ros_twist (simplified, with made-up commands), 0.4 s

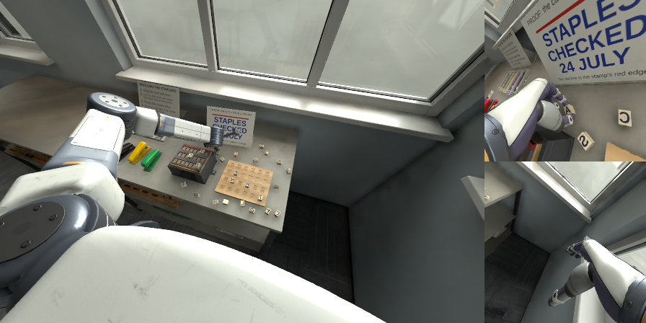R 346 -471 304, 0 0 -100, 100 0 0, 96, tips 15 -12 123, 21 106 124, 4 106 125, -13 107 122, -28 104 102. L 589 368 24, 0 0 -100, -69 -72 0, 9, tips 15 -28 124, 15 -61 126, 7 -44 72, -9 -41 63, -21 -39 57. Base. Head 22 53. Camera 119 28 673, 56 23 -80, 38 -93 0

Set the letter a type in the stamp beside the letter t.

right_twist: {linear: {x: 0.000, y: 0.000, z: 0.000}, angular: {x: 0.00, y: 0.00, z: 0.00}}
right_gripper: {position: 0.096}
right_thumb: {thumb_x: 0.000, thumb_y: 0.000, thumb_z: 0.000}
right_index: {index_x: 0.000, index_y: 0.000, index_z: 0.000}
right_middle: {middle_x: 0.000, middle_y: 0.000, middle_z: 0.000}
right_ring: {ring_x: 0.000, ring_y: 0.000, ring_z: 0.000}
right_little: {little_x: 0.000, little_y: 0.000, little_z: 0.000}
left_twist: {linear: {x: -0.016, y: 0.008, z: 0.169}, angular: {x: 0.00, y: 0.00, z: -0.57}}
left_gripper: {position: 0.000}
left_thumb: {thumb_x: 0.000, thumb_y: 0.000, thumb_z: 0.000}
left_index: {index_x: 0.000, index_y: 0.000, index_z: 0.000}
left_middle: {middle_x: 0.000, middle_y: -0.001, middle_z: -0.010}
left_ring: {ring_x: -0.002, ring_y: -0.001, ring_z: -0.008}
left_little: {little_x: 0.000, little_y: -0.002, little_z: -0.006}
cmd_vel: {linear: {x: 0.000, y: 0.000}, angular: {z: 0.000}}
head: {pan: 0.00, tilt: 0.00}
